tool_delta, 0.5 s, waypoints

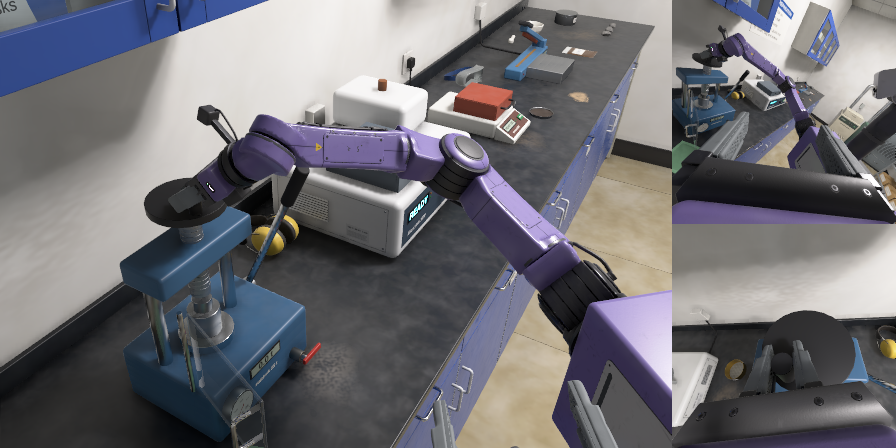R -242 523 836, -74 61 30, 37 0 93, 26. L 139 389 305, 6 14 99, 97 -26 -2, 94. Camera 1003, 0 57 82, 100 -1 0

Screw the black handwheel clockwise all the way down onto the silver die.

R555496576502501499496 L499495496500500500500
